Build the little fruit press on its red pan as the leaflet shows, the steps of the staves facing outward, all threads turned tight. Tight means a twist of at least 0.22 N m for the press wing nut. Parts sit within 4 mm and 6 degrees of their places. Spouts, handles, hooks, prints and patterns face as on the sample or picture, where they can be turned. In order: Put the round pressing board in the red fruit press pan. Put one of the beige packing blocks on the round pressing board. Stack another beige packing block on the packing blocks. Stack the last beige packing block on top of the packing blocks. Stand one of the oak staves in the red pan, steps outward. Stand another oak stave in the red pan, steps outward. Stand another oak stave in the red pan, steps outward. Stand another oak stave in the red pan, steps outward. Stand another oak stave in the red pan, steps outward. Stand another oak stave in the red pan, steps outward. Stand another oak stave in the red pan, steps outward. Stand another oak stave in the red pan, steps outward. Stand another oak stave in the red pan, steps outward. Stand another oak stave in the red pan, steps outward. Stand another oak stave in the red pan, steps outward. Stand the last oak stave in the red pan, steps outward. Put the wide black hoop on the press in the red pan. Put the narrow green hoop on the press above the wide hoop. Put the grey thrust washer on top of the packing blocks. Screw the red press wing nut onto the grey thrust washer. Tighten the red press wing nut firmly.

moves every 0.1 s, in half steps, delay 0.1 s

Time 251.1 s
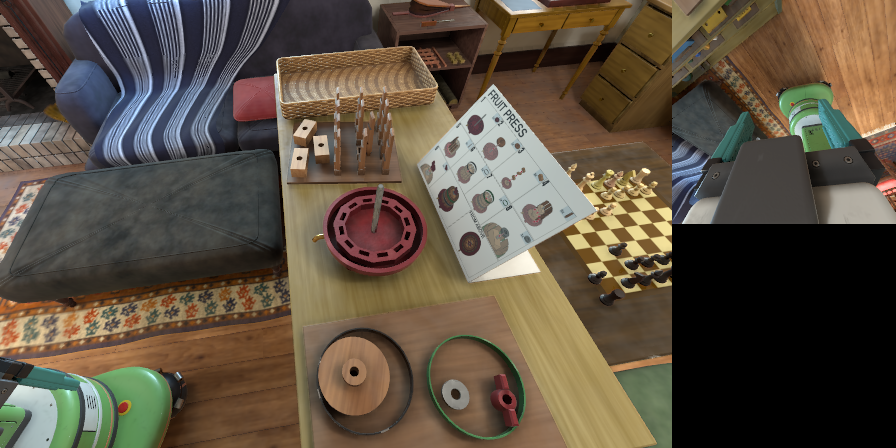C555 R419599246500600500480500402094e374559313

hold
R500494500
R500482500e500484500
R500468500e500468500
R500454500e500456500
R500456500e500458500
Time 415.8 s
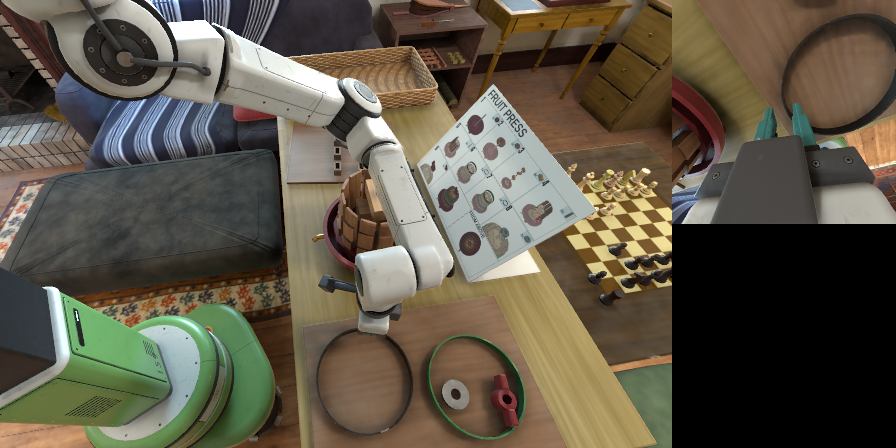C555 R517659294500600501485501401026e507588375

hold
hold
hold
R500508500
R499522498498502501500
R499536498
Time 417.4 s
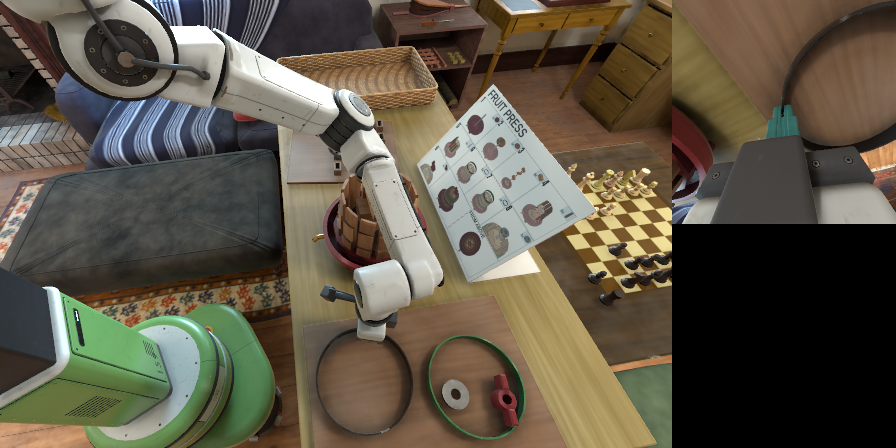C555 R517670294500600500485500401002e504593374

R501418509
R505406528e510456539
R505406550e502450557
R508412572e489446573
R510420585e474446583
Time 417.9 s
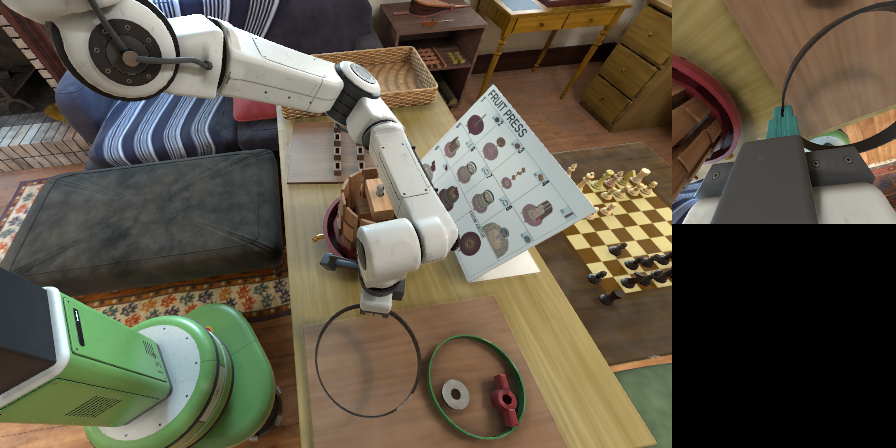C555 R518648302500600500484500401002e507584382

R511426594500500500500e464444585
R510430597e455446584
R511432601e447446582
R512434603e440444579
R512438603501498502500
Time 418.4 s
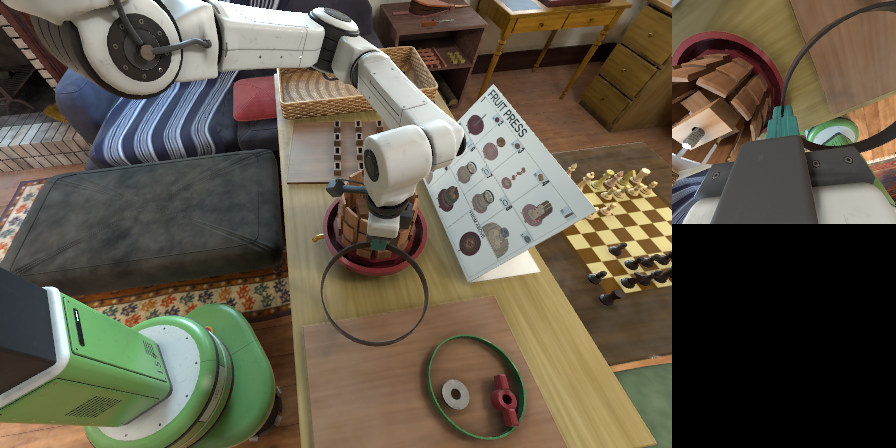C555 R521629328500600501484501401002e497569404

R512442606
R513446607502500499500
R512448610
R512452610e422454546
R513458612e423456540
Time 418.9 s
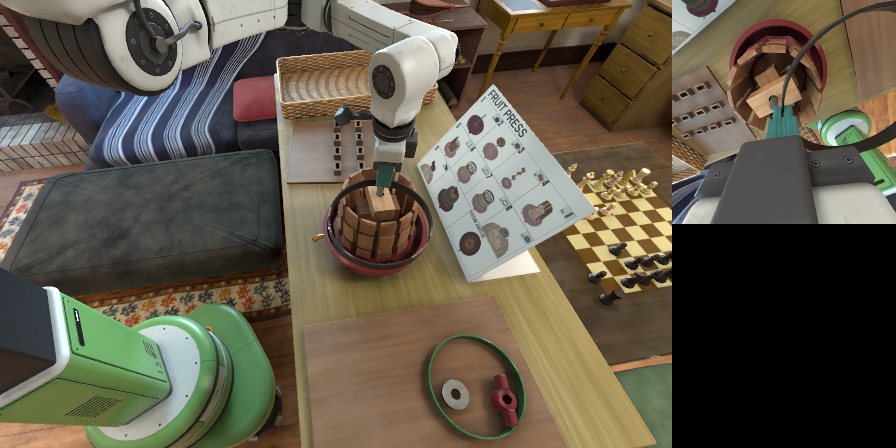C555 R525615356500600502484502401002e479556421

R513470612501498502500
R512490603
R508530572
R504562538
R502562513
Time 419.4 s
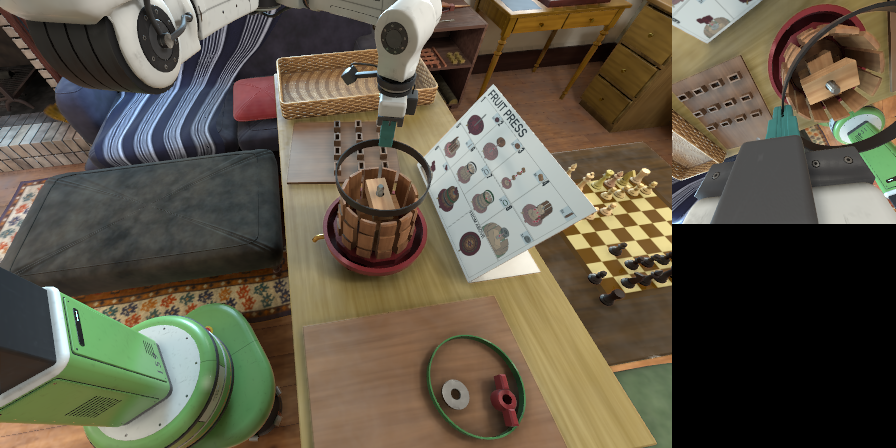C555 R528615381500600503485503401002e462551429

R501540502
R501518497
hold
R499498498
hold
R499500498497500499500e500492500
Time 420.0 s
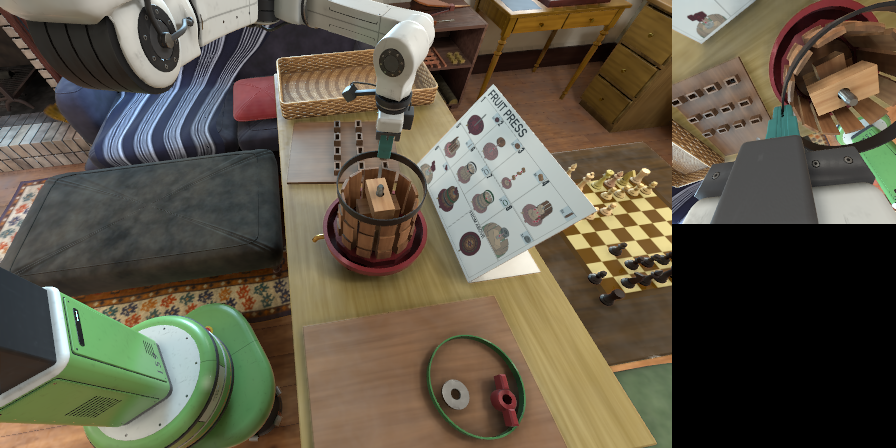C555 R528623382500600503485503401002e461556428

R499508498e496500501
R499516498497500499500
R499520498
R500520500
R499518498
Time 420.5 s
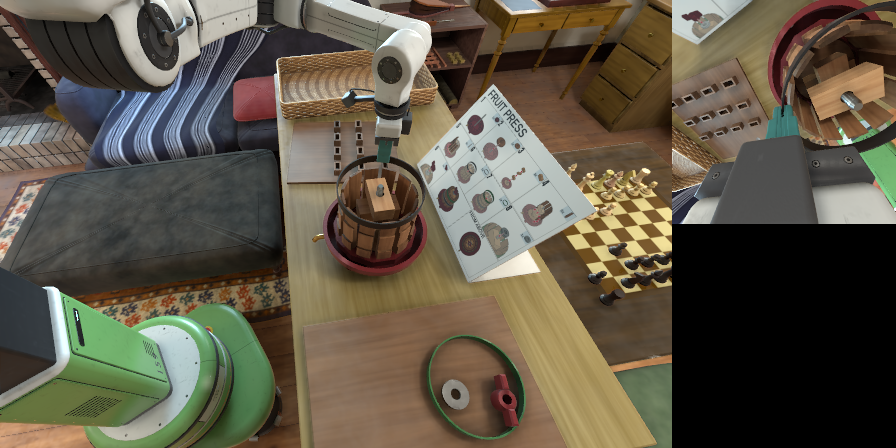C555 R528626382500600503485503401002e461558428

R499516498
R500508500
R500504500500500500514
hold
hold
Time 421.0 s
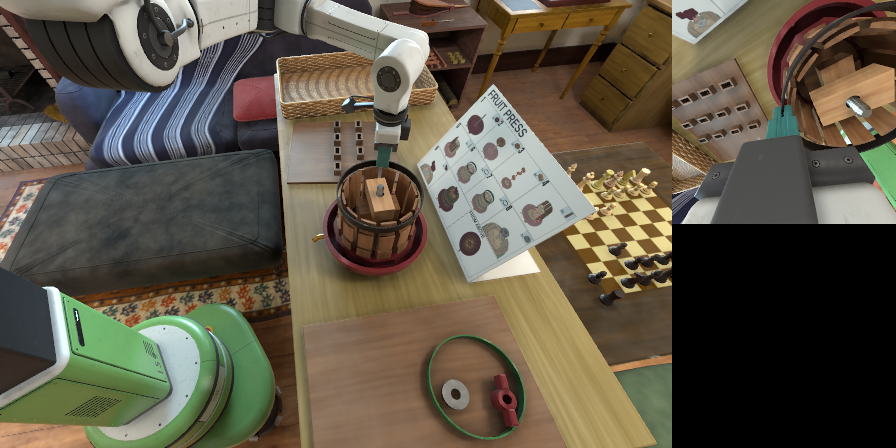C555 R528630382500600503485503401002e461560427

R499496498497500499500
hold
hold
hold
hold
R500486500
